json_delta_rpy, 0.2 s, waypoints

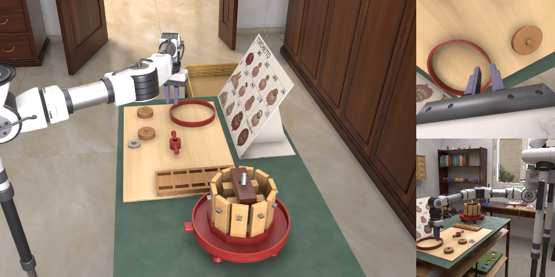R 635 514 71, 0 0 -100, -96 29 0, 20. Base. Camera 679 -900 858, 5 83 -56, 100 -5 2

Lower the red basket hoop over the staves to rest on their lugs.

{"arm": {"position": {"x": -5.0, "y": 15.4, "z": -12.0}, "rotation": {"roll": 0.0, "pitch": 0.0, "yaw": 4.5}}, "base": {"forward": 0.1, "left": 0.0, "turn_left": 0.0}}
